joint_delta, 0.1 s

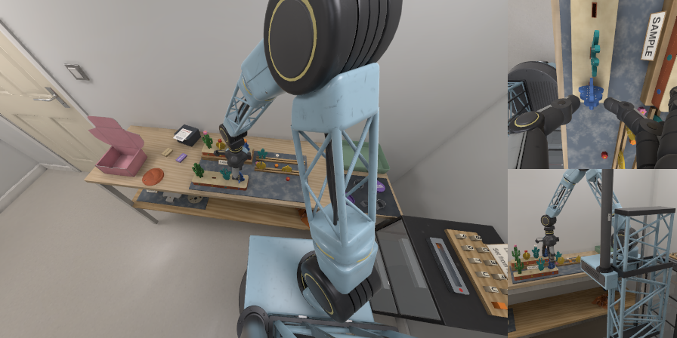R joints -33 25 3 121 -5 33 44, 507 319 943, 2 0 -100, 100 -6 2, 36, tips 0 -31 176, 30 118 163, 0 28 178, -30 117 164. Torso joints 508. Camera 14 209 1650, 59 4 -81, 7 -100 0

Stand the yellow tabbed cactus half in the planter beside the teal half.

R508474503492505535490501t500499500i500506494m500500500r500508494
